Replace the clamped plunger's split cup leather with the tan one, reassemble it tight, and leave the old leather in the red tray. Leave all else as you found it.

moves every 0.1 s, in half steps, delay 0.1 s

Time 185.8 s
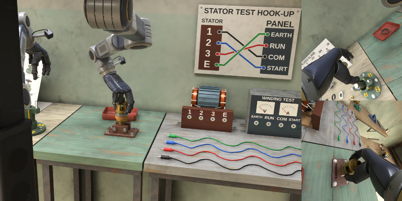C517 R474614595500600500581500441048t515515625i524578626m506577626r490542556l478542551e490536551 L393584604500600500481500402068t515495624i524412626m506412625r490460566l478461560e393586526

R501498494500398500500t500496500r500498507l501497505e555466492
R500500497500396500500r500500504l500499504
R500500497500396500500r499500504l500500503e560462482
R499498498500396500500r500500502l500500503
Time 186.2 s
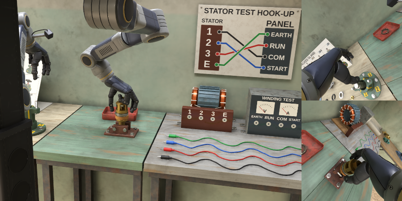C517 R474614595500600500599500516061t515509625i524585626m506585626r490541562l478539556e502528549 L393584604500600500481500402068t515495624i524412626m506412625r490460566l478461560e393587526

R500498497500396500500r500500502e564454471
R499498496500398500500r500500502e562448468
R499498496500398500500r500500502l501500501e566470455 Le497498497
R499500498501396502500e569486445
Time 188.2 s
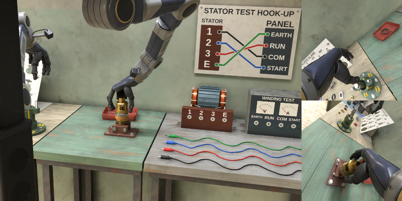C517 R473614595500600500403500526061t515509625i524585626m506585626r490540566l479539559e521511539 L393584604500600500481500402068t515495624i524412626m506412625r490460566l478461560e393586526

R502500496499396498500e427568543
R497498497500396500500
R495498497500396500500
R495498497499412498500
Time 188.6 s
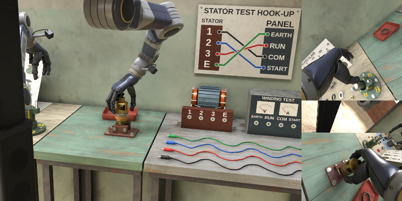C517 R474614595500600500419500441061t515509625i524585626m506585626r490540566l479539559e501527549 L393584604500600500481500402068t515495624i524412626m506412625r490460566l478461560e393586526

R495498497499452498500
R497496497500486500500
R499498496
hold
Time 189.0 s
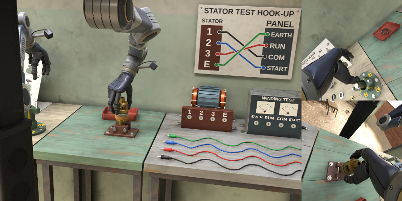C517 R474614595500600500441500419061t515509625i524585626m506585626r490540566l479539559e493529552 L393584604500600500481500402068t515495624i524412626m506412625r490460566l478461560e393586526

Rt500504500i500495500m500495500
hold
Rt500504500m500495500
Rt500504500i500495500m500494500
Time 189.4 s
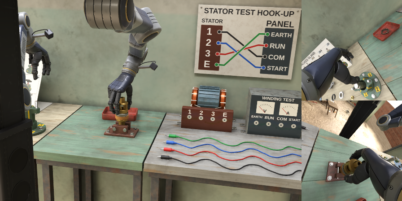C517 R474614595500600500441500419055t515511625i524581626m506582626r490540566l479539559e493529552 L393584604500600500481500402068t515495624i524412626m506412625r490460566l478461560e393586526

Rt500504500i500495500m500494500
Rt500504500i500495500m500494500
Rt500504500i500494500m500494500
Rt500504500i500494500m500499500
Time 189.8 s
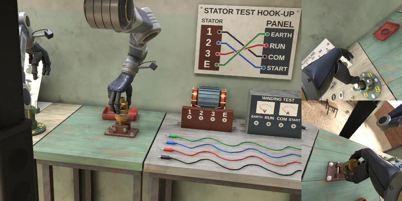C517 R474614595500600500441500419044t515516625i524575626m506575626r490540566l479539559e493529552 L393584604500600500481500402068t515495624i524412626m506412625r490460566l478461560e393586526

Ri500498500m500497499
Rt501519496i499491498m500490497r500500498l500500499
Rt502533491i498484496m500483494r500500497l500500497
hold
R500498497500506500500t502526493i498486497m499486495r500500497
R500500497500520500500r500500497l501501498
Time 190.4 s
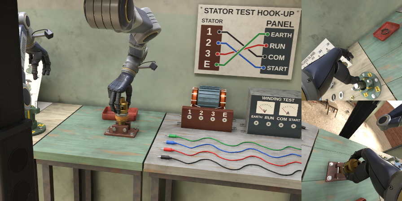C517 R474614595500600500441500420040t516519624i524573626m507574625r490540563l479539557e493529552 L393584604500600500481500402068t515495624i524412626m506412625r490460566l478461560e393586526

R500500497500544500500l501501498
R500500497502576499500t502530492i498484496m500484495r500500497l501501498
R500500497503598500500t502530491l500500498
R500500497501606502500r500501497l500500498
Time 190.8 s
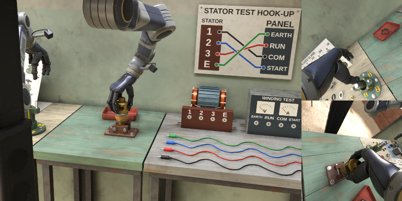C517 R473614595501600500412501452039t515519624i524573625m506573625r490540560l479540554e505526548 L393584604500600500481500402068t515495624i524412626m506412625r490460566l478461560e393586526

R502500499501608502500t503534489i498483495m499483494l500500498e586462444
R502500499500608500500t504537487i498481495m499481493r500501498l500501498
R500500497500608500500
R499500498502608499500i497481495r499501499
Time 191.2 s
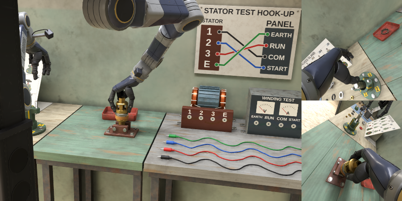C517 R474614595500600499405500532039t515519624i525573625m506573625r490541557l479541552e525517536 L393584604500600500481500402068t515495624i524412626m506412625r490460566l478461560e393586526

R499498498502596499500r499501499l500501499
R500498497501566502500
R499498498500540500500
R499498498502530499500t504535488i498482495r500502499
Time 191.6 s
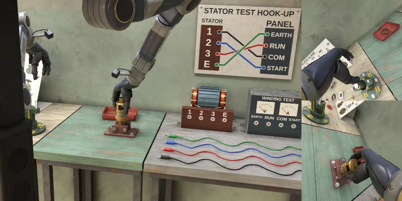C517 R474614594499600500442500581039t515519624i524573625m506573625r490542556l478542551e523504537 L393584604500600500481500402068t515495624i524412626m506412625r490460566l478461560e393586526

R499498498502528499500t503527492i498486496m500485495e482488512
R499498498500528500500t503526494i499487497m500486496e494500505
R500498497499532498500t503526493e495502504
R499498498499538498500
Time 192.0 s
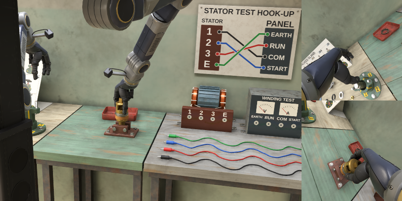C517 R474614595499600500461500592040t515518624i524573625m506573625r490543556l478542551e519500540 L393584604500600500481500402068t515495624i524412626m506412625r490460566l478461560e393586526

R499498498500564500500e506528501
R499498498503590500500i498487497e516564497
R499498498500602500500t503531491i498486496m500485494e510590500
R499498498500606500500t504534490i497483496m500483494e488606507
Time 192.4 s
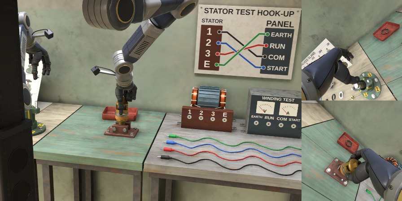C517 R474614595500600501515499599040t515518624i524572625m506573626r490543556l478542551e520507540 L393584604500600500481500402068t515495624i524412626m506412625r490460566l478461560e393586526

R499498498500608500500t504538487i497481495m500481493
R499498498500610500500e441560532
R499498498500610500500
R499498498500608500500e430546528
